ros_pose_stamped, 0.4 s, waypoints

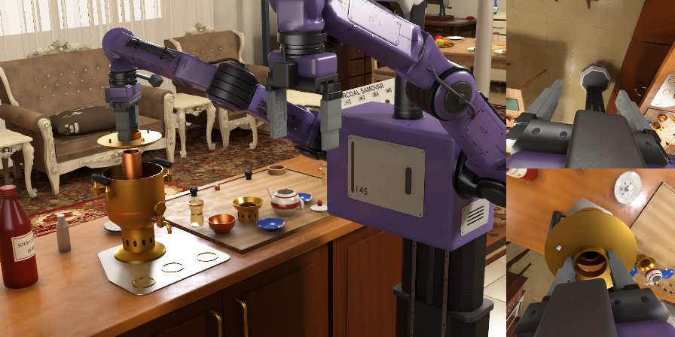R 373 -587 1252, 0 1 -100, -80 -60 -1, 57. L 561 169 1409, 0 0 -100, 0 -100 0, 94. Base. Camera 1333 890 1684, -65 -70 -29, -73 69 -3
right_pose: {position: {x: 0.3730, y: -0.5872, z: 1.2520}, orientation: {x: -0.894, y: 0.447, z: 0.003, w: 0.005}}
right_gripper: {position: 0.0571}
left_pose: {position: {x: 0.5608, y: 0.1692, z: 1.4091}, orientation: {x: -1.000, y: 0.000, z: -0.001, w: 0.001}}
left_gripper: {position: 0.0940}
base: {forward: 0.0000, left: 0.0000, turn_left: 0.000}

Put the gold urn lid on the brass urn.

right_pose: {position: {x: 0.3735, y: -0.5854, z: 1.2375}, orientation: {x: -0.894, y: 0.448, z: 0.003, w: 0.005}}
right_gripper: {position: 0.0470}
left_pose: {position: {x: 0.5604, y: 0.1700, z: 1.4092}, orientation: {x: -1.000, y: 0.000, z: -0.001, w: 0.001}}
base: {forward: 0.0002, left: 0.0000, turn_left: 0.001}
